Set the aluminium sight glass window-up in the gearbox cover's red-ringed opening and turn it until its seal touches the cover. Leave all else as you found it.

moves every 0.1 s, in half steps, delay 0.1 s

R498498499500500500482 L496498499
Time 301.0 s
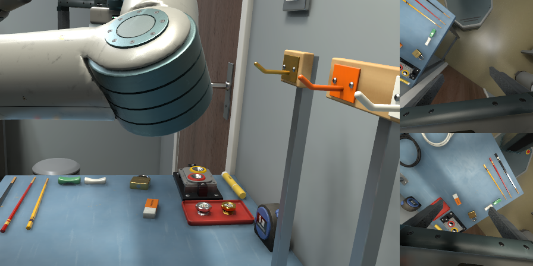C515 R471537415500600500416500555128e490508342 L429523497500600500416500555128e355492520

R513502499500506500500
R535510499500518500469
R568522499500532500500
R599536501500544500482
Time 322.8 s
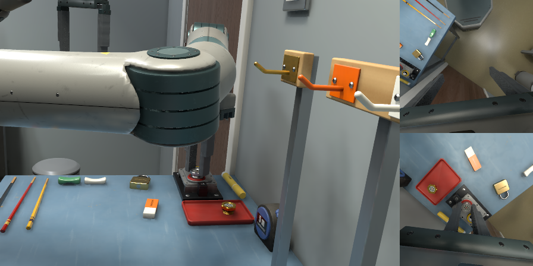C515 R505571442500600500422500563026e494516358 L429523497500600500416500555128e355492520

R498498499500554500500
R498498499500590500500
R498498499500616500500
R498498499500632500500e500494506
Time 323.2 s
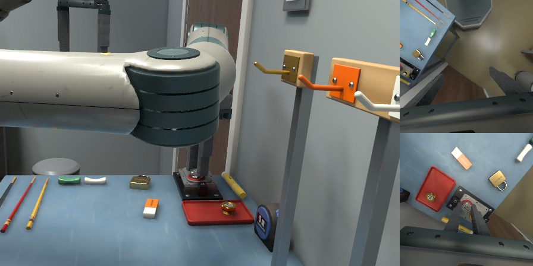C515 R505571442500600500446500584026e494516358 L429523497500600500416500555128e355492520

R498498499500640500500
R498498499500642500500
R498498499500644500500
R498498499500644500500
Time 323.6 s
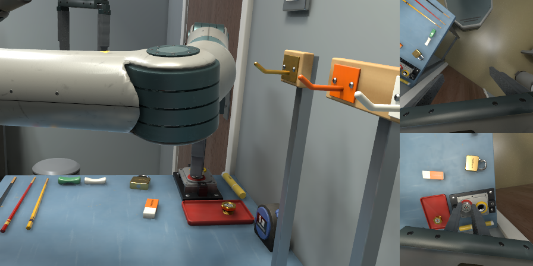C515 R505571442500600500519500598026e494515358 L429523497500600500416500555128e355492520

R496498499500644500500
R496498499500644500500e500494506
R496498499500644500500
R496498499500644500500
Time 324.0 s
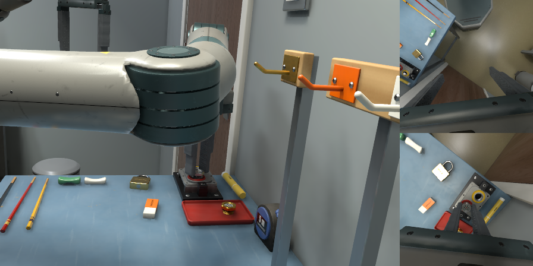C515 R505571442500600500584500555026e494516358 L429523497500600500416500555128e355492520

R496498499500644500500
R496498499500644500500
R496498499500644500500
R496498499500644500500e500494506
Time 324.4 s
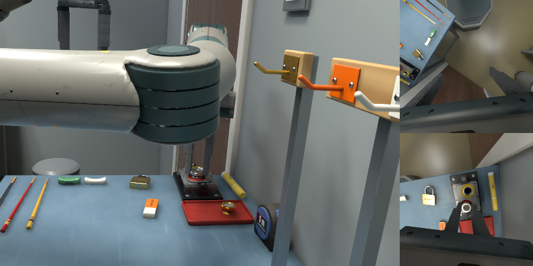C515 R505571442500600500598500479026e494515358 L429523497500600500416500555128e355492520

R496498499499644502500
R496498499499644502500
R496498499499644502500
R496498499500642500500
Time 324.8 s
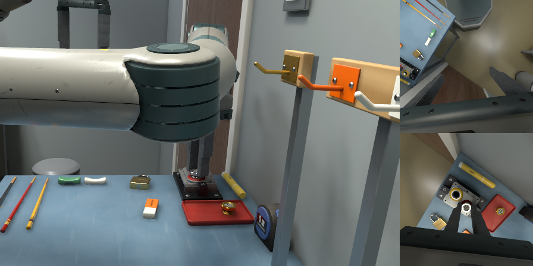C515 R505571442500600500553500415026e494515358 L429523497500600500416500555128e355492520

R496498499500642500500
R496498499500644500500e500494506
R496498499500644500500
R496498499500644500500
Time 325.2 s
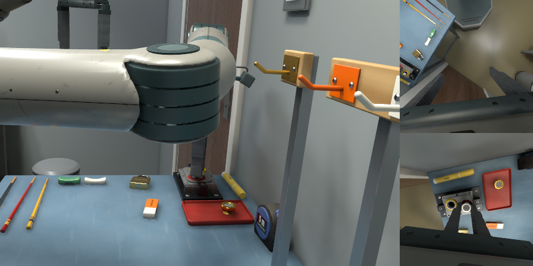C515 R505571442500600500487500401026e494515358 L429523497500600500416500555128e355492520

R496498499500640500500
R496498499499626502500
R496498499500606500500
R496498499500570500500
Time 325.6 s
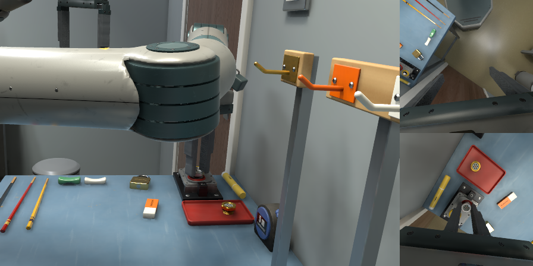C515 R505571442500600500417500444026e494514358 L429523497500600500416500555128e355492520

R496498499500538500514
hold
hold
hold
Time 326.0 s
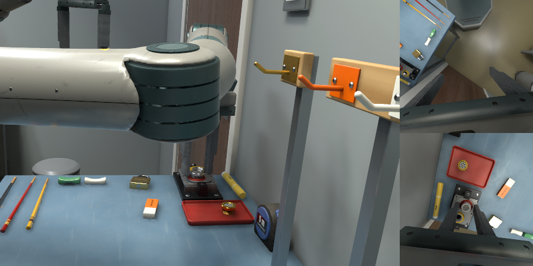C515 R505571442500600500407500464040e494514358 L429523497500600500416500555128e355492520

hold
hold
R498496499500474500500
R498496499500444500500e501498504
R498498501500408500500
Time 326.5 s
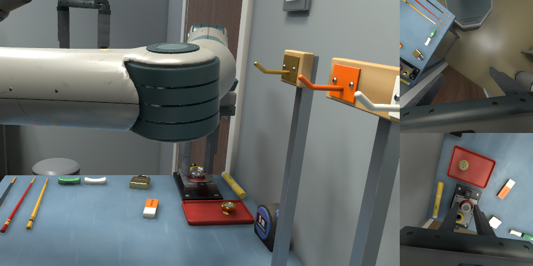C515 R505571442500600500409500459040e494515358 L429523497500600500416500555128e355492520

R496498501500382500500
R496498499500368500500
R498496499500360500500e500500500
R498496499502358501500
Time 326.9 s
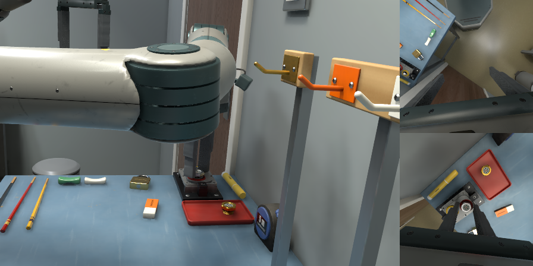C515 R505571442500600500451500413040e494515358 L429523497500600500416500555128e355492520

R498496499502356501500
R498496499500356500500
R498498499501356498500e500498506
R498498499501356498500
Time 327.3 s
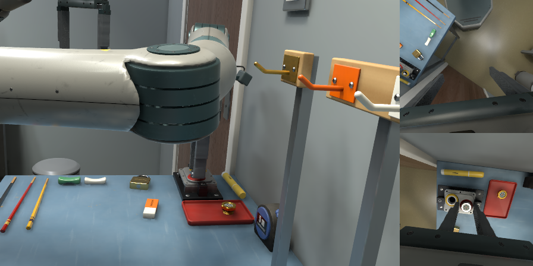C515 R505571442499600500527500404040e494515358 L429523497500600500416500555128e355492520

R496498499500356500500
R496496499500356500500
R496498499500356500500
R498498499502358501500
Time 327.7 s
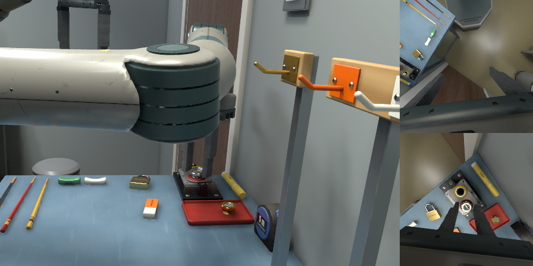C515 R505571442500600500588500452040e494515358 L429523497500600500416500555128e355492520

R498498499502358501500e500500500
R498498499500356500500
R498496499500356500500
R498496499500356500500
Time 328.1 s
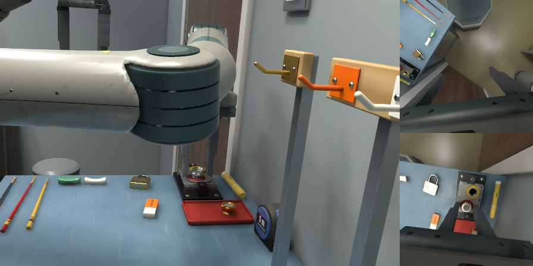C515 R505571442500600500596500529040e494515358 L429523497500600500416500555128e355492520

R498498499500356500500
R496498499500356500500e501502504
R496498499500356500500
R496496499500356500500
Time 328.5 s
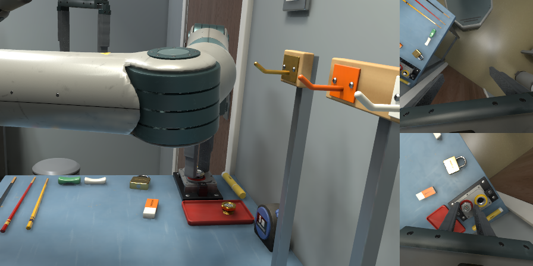C515 R505571442500600500555500584040e494516358 L429523497500600500416500555128e355492520

R498498499500358500500
R498498499500358500500e500498506
R498498499500360500500
R498496499500374500500
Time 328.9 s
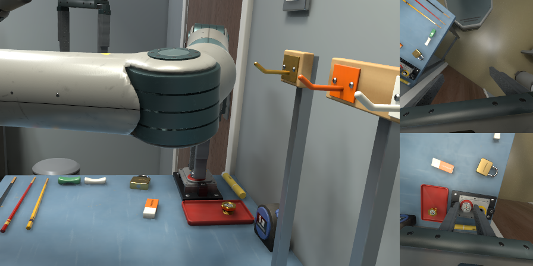C515 R505571442500600500470500595040e494516358 L429523497500600500416500555128e355492520

R496496499501394498500
R496496499501430498500
hold
R498498499500486500500
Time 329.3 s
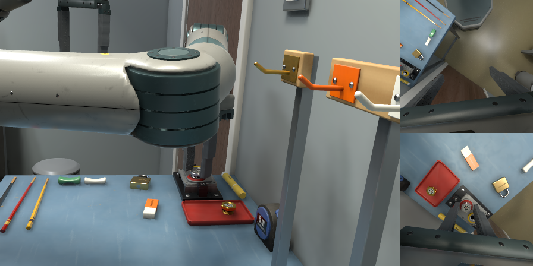C515 R505571442500600500425500566040e494516358 L429523497500600500416500555128e355492520

R498498499500496500460
hold
hold
hold
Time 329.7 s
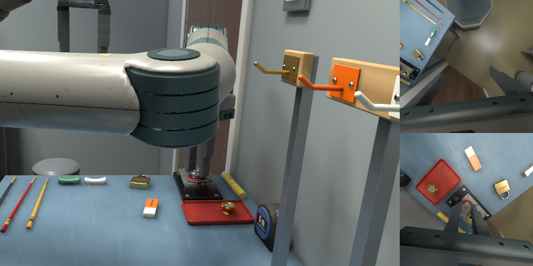C515 R505571442500600500422500563026e494516358 L429523497500600500416500555128e355492520

R498496499500504500500
R498496499500526500500
R498496499500554500500
R498498499500590500500
R498498499500616500500e500492506
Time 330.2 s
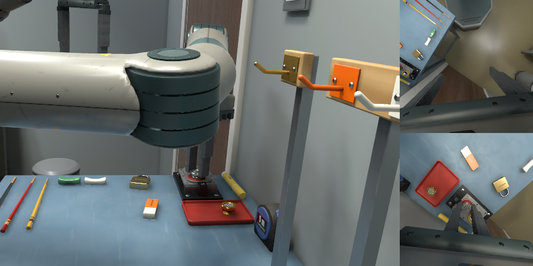C515 R505571442500600500430500571026e494516358 L429523497500600500416500555128e355492520

R498498499500634500500
R498498499500640500500
R498498499500642500500
R498498499500644500500
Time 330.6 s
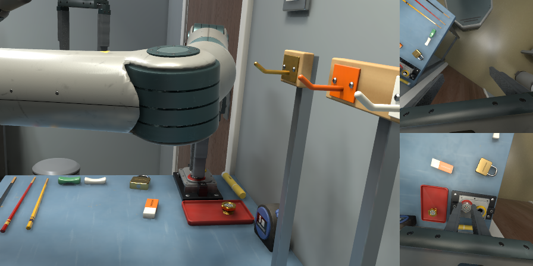C515 R505571442500600500490500600026e494515358 L429523497500600500416500555128e355492520

R498498499500644500500
R496498499500644500500
R496498499500644500500e500494506
R496498499500644500500
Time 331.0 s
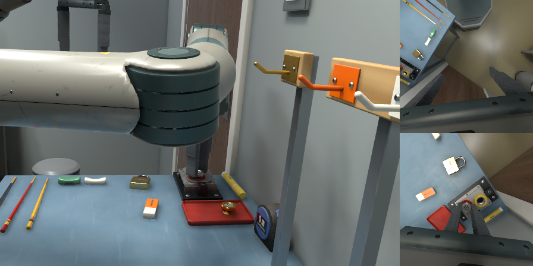C515 R505571442500600500564500577026e494516358 L429523497500600500416500555128e355492520

R496498499500644500500
R496498499500644500500
R496498499500644500500
R496498499500644500500
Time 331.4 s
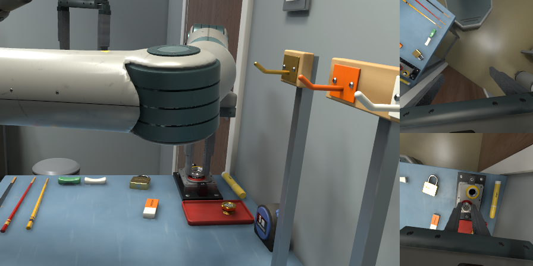C515 R505572442500600500600500508026e494515358 L429523497500600500416500555128e355492520

R496498499500642500500e500494506
R496496499499642502500
R496496499499644502500
R496496499500644500500
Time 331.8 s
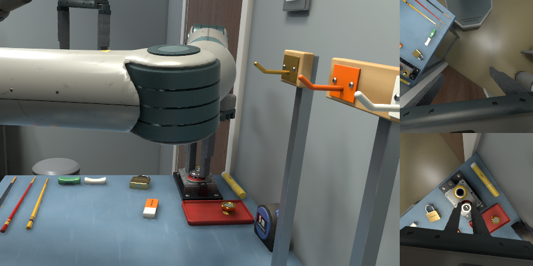C515 R505572442500600500576500435026e494515358 L429523497500600500416500555128e355492520

R496496499500644500500
R496496499500644500500
R496496499500644500500e500494506
R496496499500644500500
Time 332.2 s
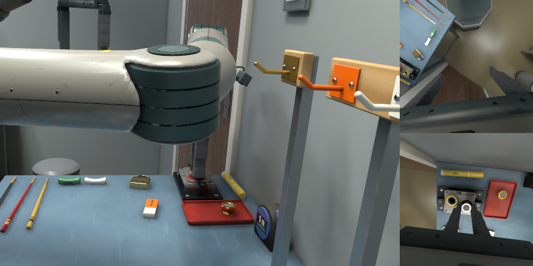C515 R505572442500600500507500400026e494515358 L429523497500600500416500555128e355492520

R496496499500644500500
R496496499500640500500
R496496499500626500500
R496496499500604500500
